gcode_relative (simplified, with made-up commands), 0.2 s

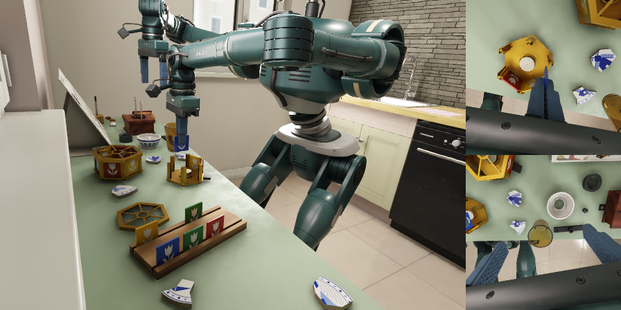R 354 -315 233, 0 0 -100, 0 -100 0, 110. L 381 -112 105, 0 0 -100, -17 -99 0, 2. Base. Camera 784 520 339, -65 -68 -34, -74 67 8

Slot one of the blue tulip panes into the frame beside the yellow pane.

T2 G91 G1 X-1.1 Y-6.5 Z-0.1 A0.0 B0.0 C0.0 S0.0
